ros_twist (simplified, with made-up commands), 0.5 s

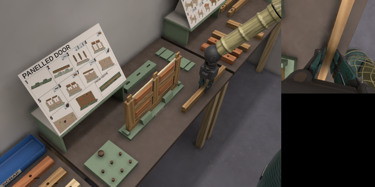R 621 -407 38, 0 0 -100, -100 8 0, 23. Camera 285 661 1187, 38 -54 -75, -81 -58 0

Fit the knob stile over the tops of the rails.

twist: {linear: {x: -0.001, y: -0.001, z: 0.043}, angular: {x: 0.00, y: 0.00, z: 0.00}}
gripper: {position: 0.000}
